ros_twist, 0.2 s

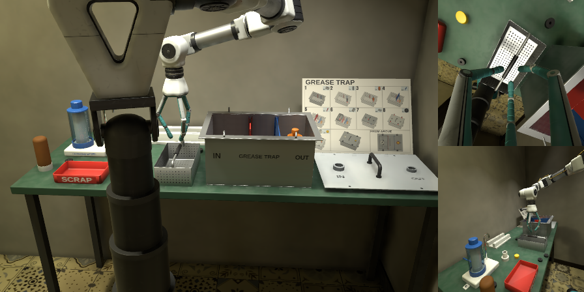R 419 -157 140, -1 0 -100, -29 -96 0, 37, tips 0 -25 200, 22 12 199, -22 12 200. Base. Camera -801 -38 610, 90 -19 -39, -22 -98 -1

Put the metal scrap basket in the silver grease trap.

twist: {linear: {x: -0.002, y: 0.000, z: -0.003}, angular: {x: 0.00, y: 0.00, z: 0.00}}
gripper: {position: 0.037}
thumb: {thumb_x: 0.000, thumb_y: 0.000, thumb_z: 0.000}
index: {index_x: 0.000, index_y: 0.000, index_z: 0.000}
middle: {middle_x: 0.000, middle_y: 0.000, middle_z: 0.000}
cmd_vel: {linear: {x: 0.000, y: 0.000}, angular: {z: 0.00}}
